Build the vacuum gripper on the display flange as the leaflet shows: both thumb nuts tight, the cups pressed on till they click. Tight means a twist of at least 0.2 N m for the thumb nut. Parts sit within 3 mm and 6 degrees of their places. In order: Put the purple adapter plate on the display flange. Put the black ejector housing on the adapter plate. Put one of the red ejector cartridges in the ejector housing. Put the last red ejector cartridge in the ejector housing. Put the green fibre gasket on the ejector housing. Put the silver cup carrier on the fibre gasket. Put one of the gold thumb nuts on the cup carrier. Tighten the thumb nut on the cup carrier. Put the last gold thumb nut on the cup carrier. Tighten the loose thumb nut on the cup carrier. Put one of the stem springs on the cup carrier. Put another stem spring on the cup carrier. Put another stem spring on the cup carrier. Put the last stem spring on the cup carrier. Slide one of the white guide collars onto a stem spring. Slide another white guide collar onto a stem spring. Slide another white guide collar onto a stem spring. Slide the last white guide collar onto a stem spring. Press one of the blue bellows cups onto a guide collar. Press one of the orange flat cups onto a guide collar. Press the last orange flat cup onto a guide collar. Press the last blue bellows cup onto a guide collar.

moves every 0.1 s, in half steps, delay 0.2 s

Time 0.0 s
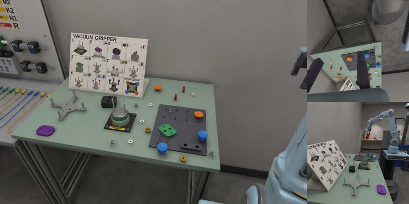C539 R617587378499600500482499402072e576509313

hold
B502500495
B506500481
B512500463
B517500448
B520501439
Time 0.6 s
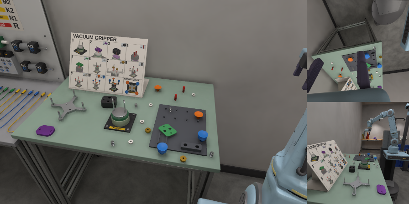C539 R619587376499600500479499402072e575509313

B520502437
B518503442
B514503452
B509502469
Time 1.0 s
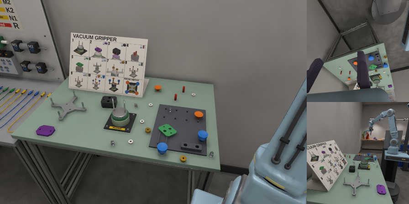C539 R626587369499600500461499408072e572509314

B504501488
hold
hold
hold
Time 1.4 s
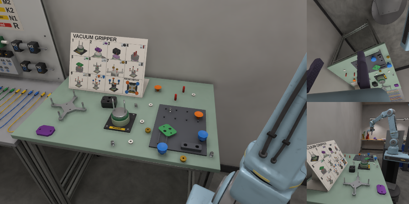C539 R628587365499600500454500411072e570509315

hold
R478506502500500502489
R452514506502498504500
R425520510502496504500
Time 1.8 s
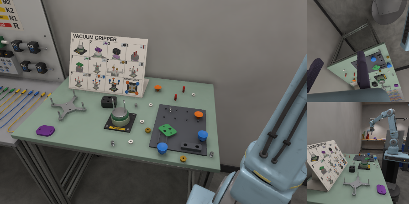C539 R628587365499600500455499411072e570509315

R409526511502496506500
R399530512505496508500
R397530512505496508500
R397530512503498508500
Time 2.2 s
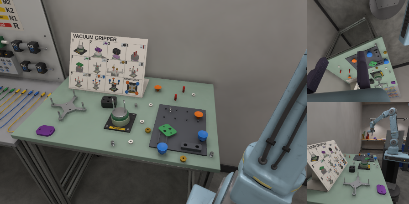C539 R614592367496600501456499410061e565508311

R395530513503498508500
R397528512505496508500
R397528512505496508500
R397530512503496508500
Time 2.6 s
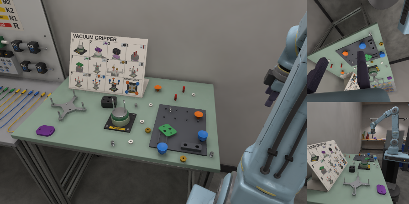C539 R588599370490599504459499409061e559507307

R397530512503496508500
R397528510505496508500
R395528511505496508500
R399528512503496508500
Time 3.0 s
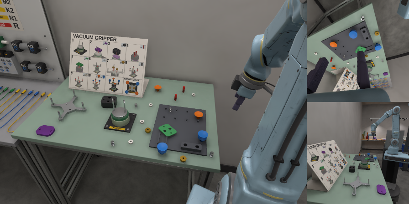C539 R565606372485599506462499408061e556506306

R399530514503496508500
R395530513503498508500
R395528513505498510500
R395530513505496510500
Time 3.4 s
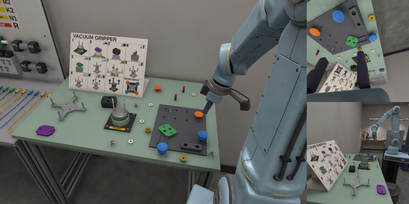C539 R543612374479598507465499406061e554507309

R399530512503496508500
R399528514503496508500e488512555
R395528515503496508500e485516559
R395528515503496508500
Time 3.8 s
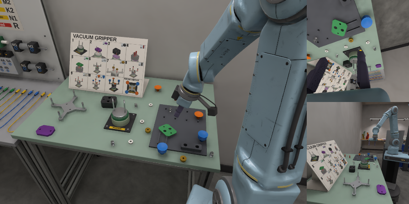C539 R520618376473596509467499406061e551508318

R395530513505496508500
R395530513505496510500
R397528512503496510500
R397528514503498508500
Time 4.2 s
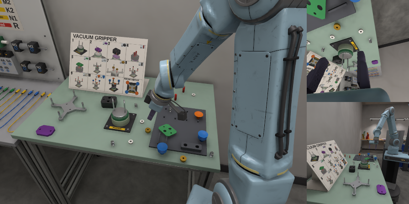C539 R497625379468594510470500405061e546512331

R393530515503498508500
R397528512503496508500
R399526512503496508500
R395528515503496508500
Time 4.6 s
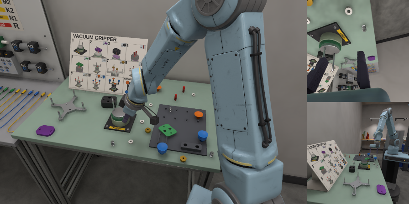C539 R475631381462592510472499404061e534519342

R397530514503496508500
R399528512505496508500
R395528513503498510500
R395528513503498510500
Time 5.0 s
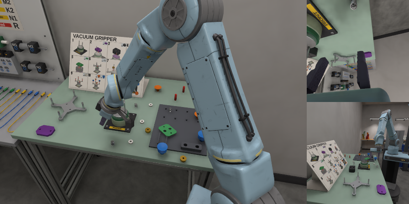C539 R452638384457590510475499403061e520527350

R397528514503496508500
R399528512503496508500
R397528514503496508500
R397528514503496508500
